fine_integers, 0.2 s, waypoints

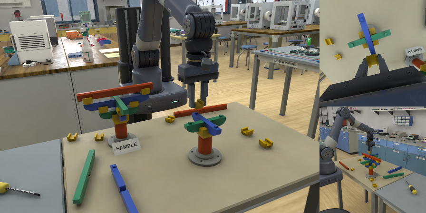R 539 -5 163, -1 0 -100, -1 -100 0, 29. Base. Camera 1136 -363 435, -86 34 -38, 38 92 -4
53942,-487,16349,-31403,109,159,2936,0,0,0

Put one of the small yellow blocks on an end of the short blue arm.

54167,-848,15680,-31435,121,121,45,-2,-6,-2
